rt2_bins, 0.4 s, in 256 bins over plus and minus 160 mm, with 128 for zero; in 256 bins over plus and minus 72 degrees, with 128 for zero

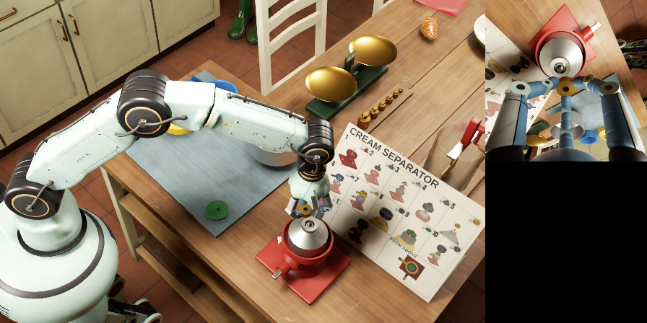R 394 -461 238, 0 0 -100, -32 95 0, 24, tips 0 -21 145, 18 10 145, -17 10 144. Base. Camera -224 -810 1303, 46 41 -78, 66 -75 0

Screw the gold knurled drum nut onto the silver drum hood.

0 125 114 122 128 129 129 237 128 128 128 128 128 128 128 128 128 128 128 128
